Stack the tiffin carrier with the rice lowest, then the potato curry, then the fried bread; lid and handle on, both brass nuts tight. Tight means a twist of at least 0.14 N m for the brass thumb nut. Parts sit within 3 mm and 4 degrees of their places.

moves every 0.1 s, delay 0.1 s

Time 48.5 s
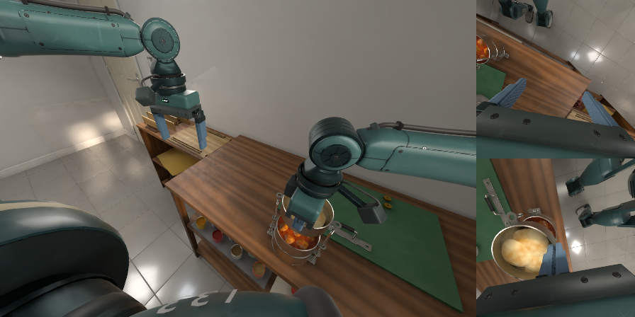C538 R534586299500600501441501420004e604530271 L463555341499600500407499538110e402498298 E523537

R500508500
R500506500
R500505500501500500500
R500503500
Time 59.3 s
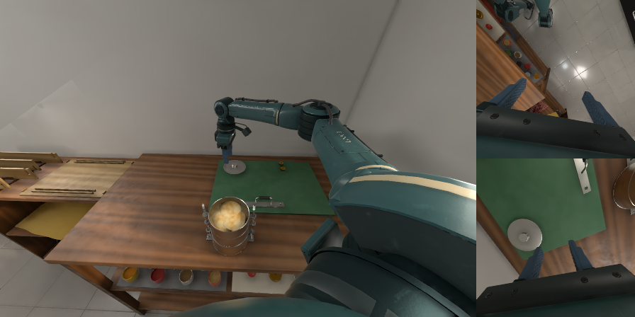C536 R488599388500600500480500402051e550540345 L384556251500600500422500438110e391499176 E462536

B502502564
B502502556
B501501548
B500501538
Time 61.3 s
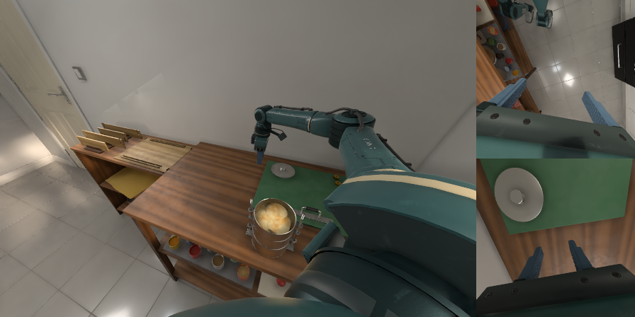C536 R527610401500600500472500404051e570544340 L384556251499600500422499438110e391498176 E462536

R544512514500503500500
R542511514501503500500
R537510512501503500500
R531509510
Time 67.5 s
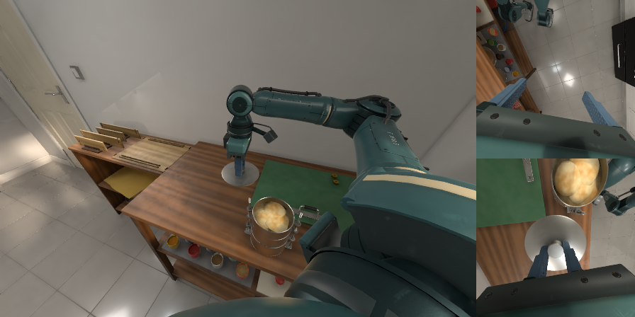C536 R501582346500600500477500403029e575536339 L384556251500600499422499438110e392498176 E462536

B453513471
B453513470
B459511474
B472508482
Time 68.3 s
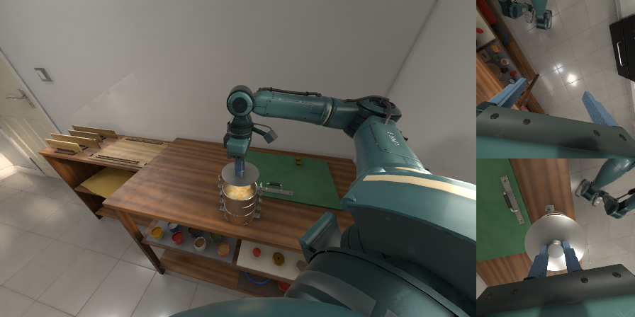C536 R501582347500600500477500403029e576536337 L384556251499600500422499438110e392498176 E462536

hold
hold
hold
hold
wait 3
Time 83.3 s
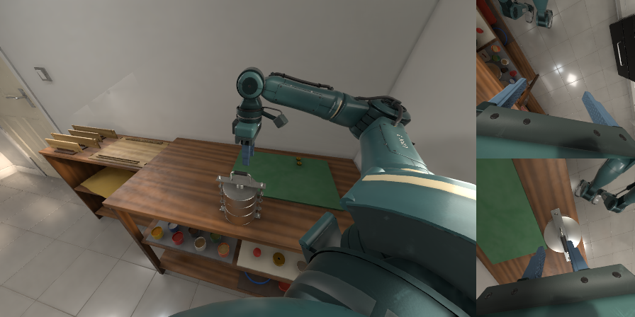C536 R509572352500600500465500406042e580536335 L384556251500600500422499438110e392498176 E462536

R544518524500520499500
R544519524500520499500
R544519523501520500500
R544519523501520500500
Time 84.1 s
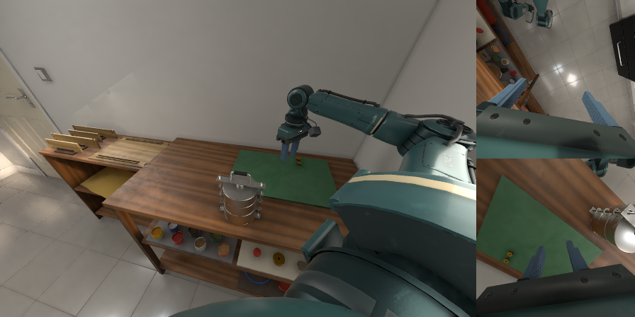C536 R548587373500600499417500444042e600542320 L384555251499600500422499438110e391498176 E462536

R544519523501520499500
R544518524501520499500
R544518523500520500500
R543518523500519500500
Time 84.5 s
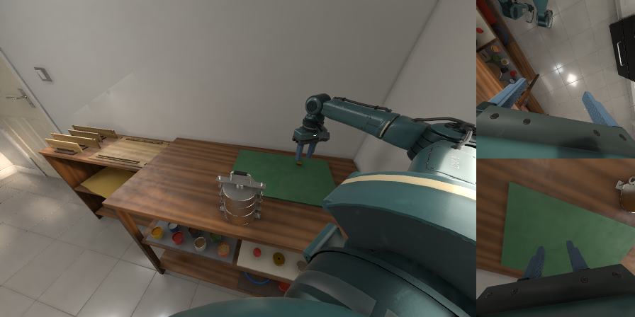C536 R568596384500600500404500472042e602542317 L384555251499600500422499438110e391498176 E462536

R539516522501518499500
R534514519501516499500
R526511514501512500500
R518508510501508500500
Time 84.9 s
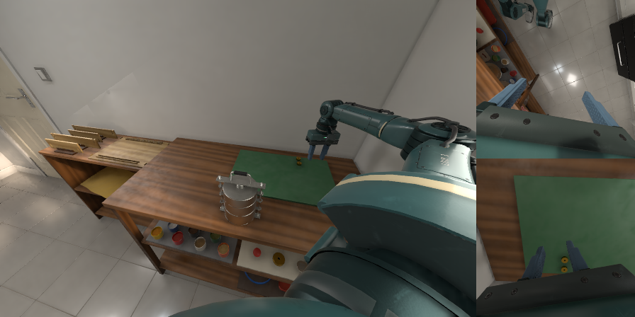C536 R585603393500600499400500500042e600543320 L384555251499600500422499438110e391498176 E462536

R509504506
R503501502500501499500
hold
hold
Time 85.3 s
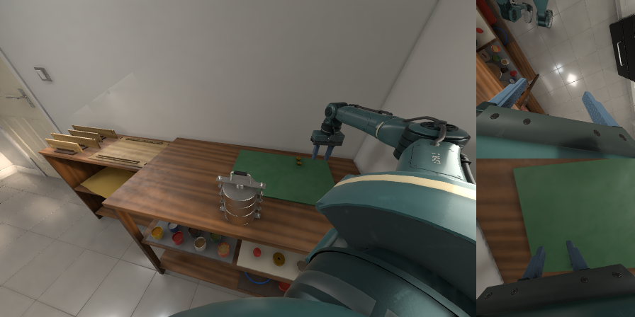C536 R590605396500600500400500507042e598543322 L384555251499600500422499438110e391498176 E462536

hold
B501497506
B503490518
R499501501 B505482531
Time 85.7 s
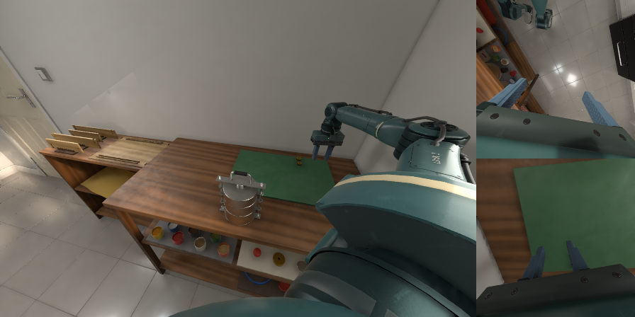C536 R590605396500600500400500507042e598543322 L384556251499600500422499438110e392498176 E462536

B507475542
B508471549
B508471551
B508473548
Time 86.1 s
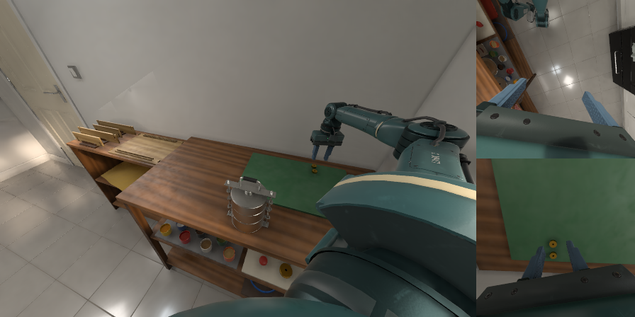C536 R590605396500600500400500507042e598543322 L384555251499600500422499438110e391498176 E462536

B507477541
B505483530
B502491516
hold
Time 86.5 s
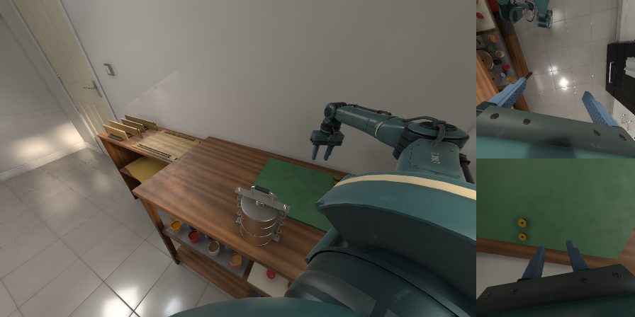C536 R590605396500600499400500507042e598543322 L384555251499600500422499438110e391498176 E462536

hold
hold
hold
hold
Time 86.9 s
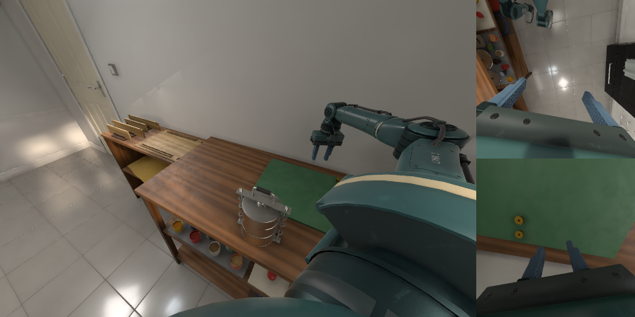C536 R590605396500600500400500507042e598543322 L384556251499600500422499438110e392498176 E462536

hold
hold
R507504498
R515508496
R524512493
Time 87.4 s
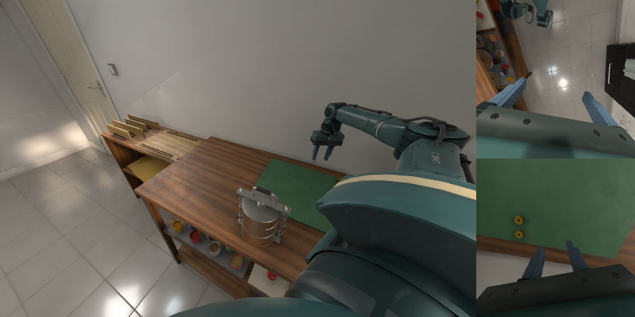C536 R591606396500600500400500507042e598543321 L384556251499600500422499438110e392498176 E462536

R530515491
R535519489
R537520489
R535518490
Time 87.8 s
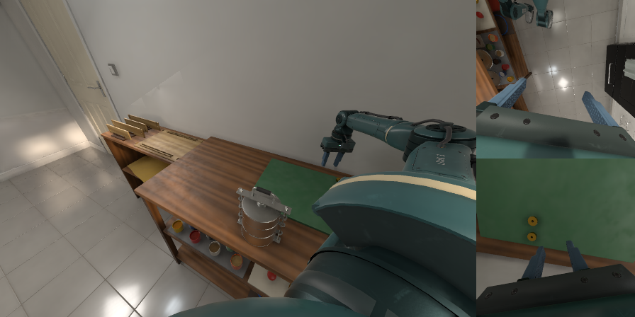C536 R604613392500600500400500507042e601543319 L384555251499600500422499438110e391498176 E462536

R529515491
R521511494
R515507496
R507504498
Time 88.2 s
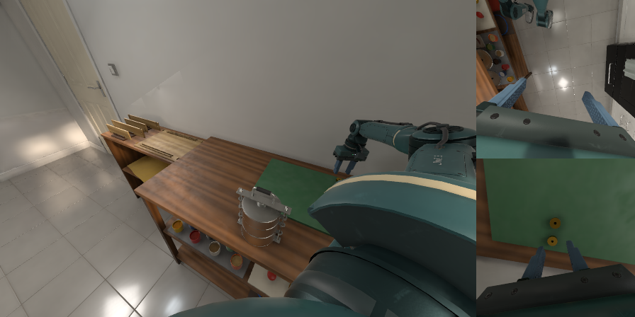C536 R617620389500600500400500507042e601544318 L384555251499600500422499438110e391498176 E462536

hold
R500500500
hold
hold
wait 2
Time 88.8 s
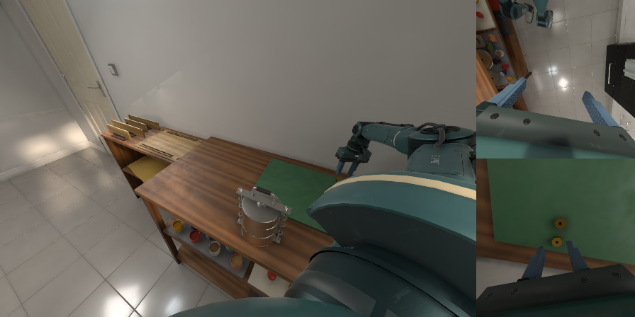C536 R619621388500600500400500507042e601544318 L384555251499600500422499438110e391498176 E462536

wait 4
R500509502
R500518504
R499521504
R499520503
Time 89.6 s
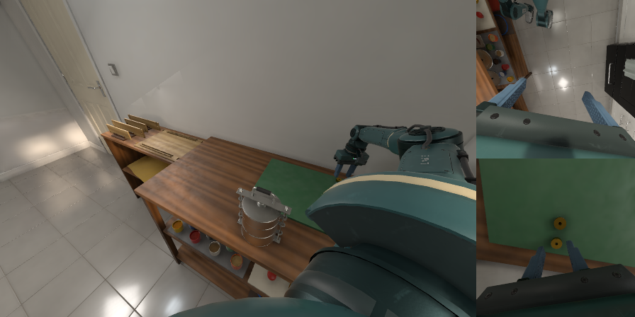C536 R619626389500600500400500507042e599545320 L384555251499600500422499438110e391498176 E462536

R500518502
R500514501
R500508500
hold
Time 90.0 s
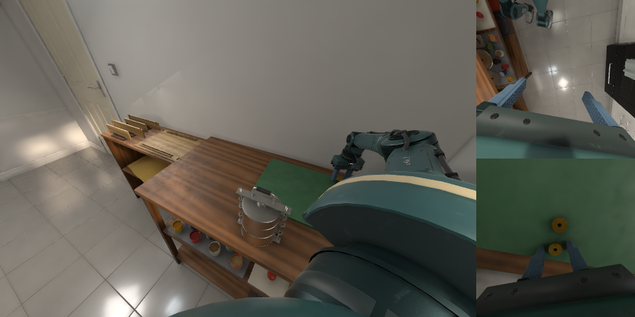C536 R618633390500600500400500507042e595549324 L384555251499600500422499438110e391498176 E462536

hold
hold
R500500500500500500460
R500500500500500500460
R500500500500500500460
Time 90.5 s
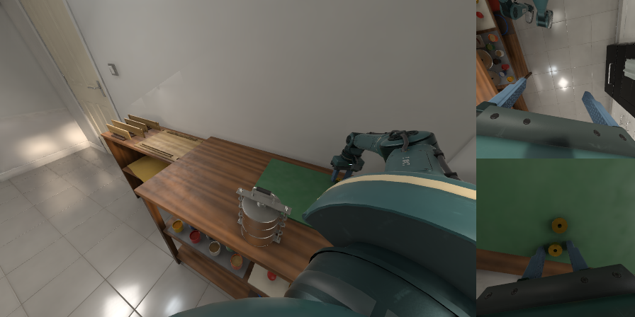C536 R618633390500600500400500507038e595549324 L384555251499600500422499438110e391498176 E462536

R500500500500500500467
hold
hold
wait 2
R500491500
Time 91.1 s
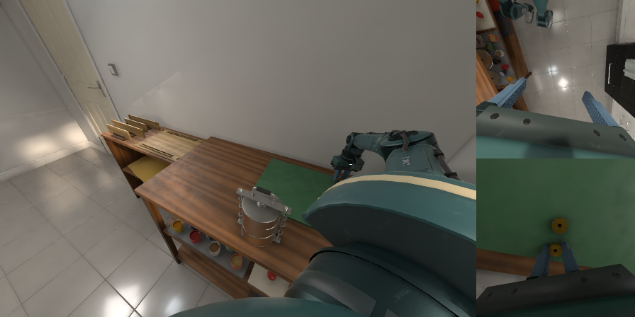C536 R618633390500600500400500507023e595549324 L384555251499600500422499438110e391498176 E462536

R499480500500499500500
R494470497500496500500
R486466493499492500500
R474467488499483500500
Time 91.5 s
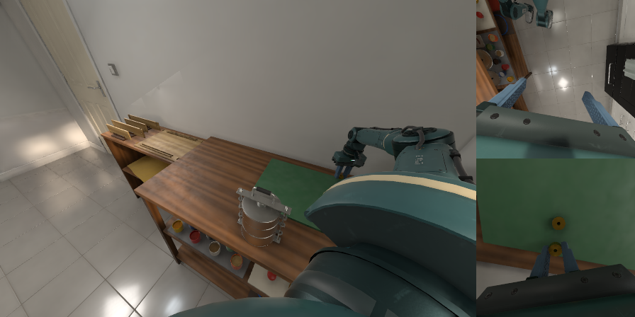C536 R617625389501600500400501504023e599545320 L384555251499600500422499438110e391498176 E462536

R463472483500473501500
R458475480500469501500e518492474
R456476480499469501500e512496481
R455477480498469501500e508498486
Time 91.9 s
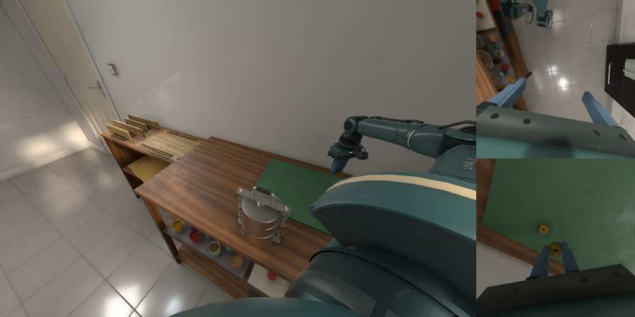C536 R603612382501600501405501469023e608540309 L384555251499600500422499438110e391498176 E462536

R455477479499469501500
R455477479499469501500
R455476479498469501500
R455477480498469501500
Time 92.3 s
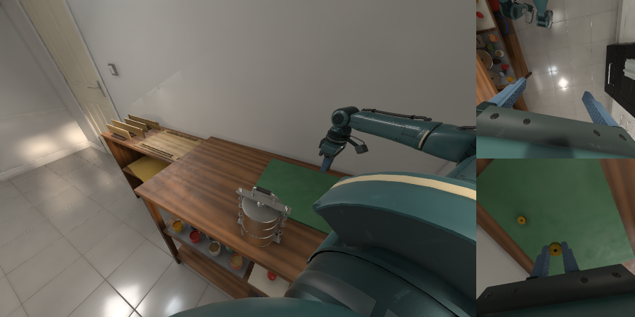C536 R584601373501600501429502429023e611539303 L384555251499600500422499438110e391498176 E462536

R455477480499468501500
R455477479499468501500
R455477479498469501500
R455477480498469501500
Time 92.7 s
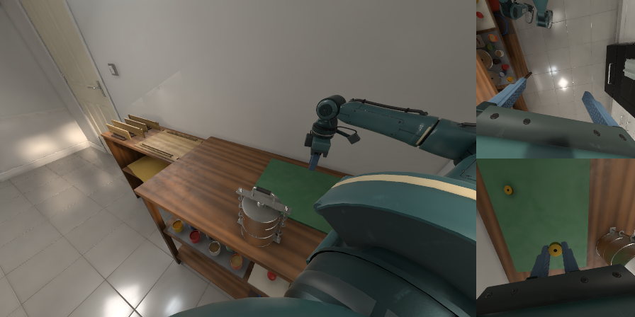C536 R564590364501600501470501405023e611538304 L384555251499600500422499438110e391498176 E462536

R455478480499469501500
R454481479499469501500
R453484478499469500500
R452488478500468500500
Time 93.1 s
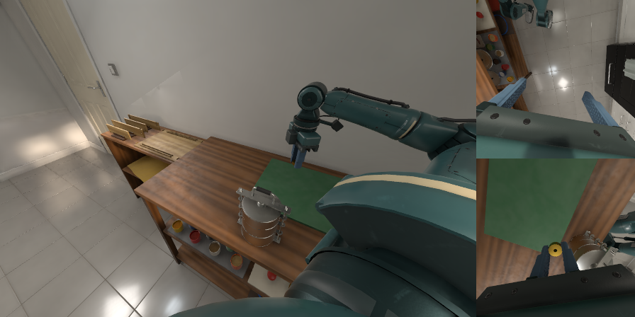C536 R544581354500600500517500401023e605540313 L384555251499600500422499438110e391498176 E462536

R452491478499468501500
R452495477499469501500e469502531
R451498477500470501500e465499530 Le500498500
R451500477500469501500
